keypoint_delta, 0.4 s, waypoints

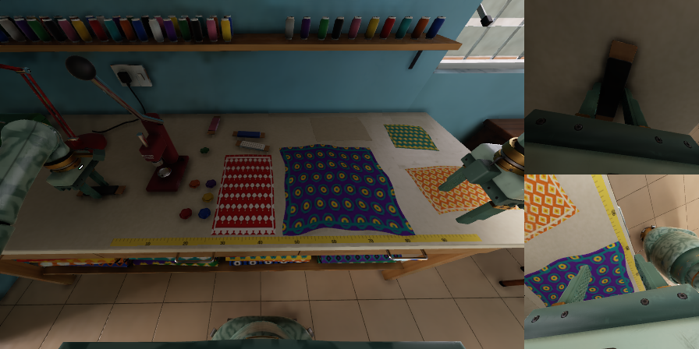R 427 334 201, 0 100 1, -18 1 -98, 72. L -525 464 326, 0 100 1, 6 1 -100, 35. Base. Head 0 50. Camera 619, 0 77 64, 100 0 0

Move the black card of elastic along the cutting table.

R500500500 L502489497500501505500501494 B500500500
